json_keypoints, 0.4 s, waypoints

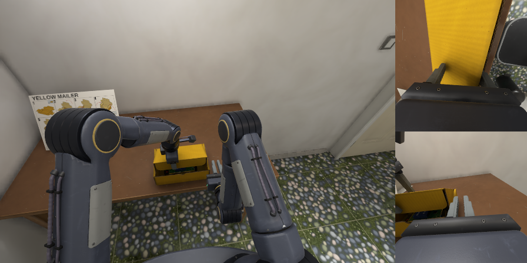R 481 -151 121, 99 -1 -14, -1 -100 -3, 12. L 538 33 115, 20 0 -98, -98 -1 -20, 75. Base. Camera 54 -12 765, 70 -10 -71, -13 -99 0
{"right": {"points": [362.5, -149.4, 138.4, 481.5, -134.6, 121.8, 481.1, -166.6, 120.9]}, "left": {"points": [514.5, 32.6, 233.1, 491.4, 32.4, 106.1, 584.6, 33.5, 124.7]}, "base": [0.0, 0.0, 0.000]}

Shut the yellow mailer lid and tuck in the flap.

{"right": {"points": [362.8, -149.0, 138.3, 481.8, -134.4, 121.8, 481.3, -166.4, 120.9]}, "left": {"points": [504.7, 32.5, 223.3, 466.1, 32.2, 95.2, 582.8, 33.7, 114.7]}}
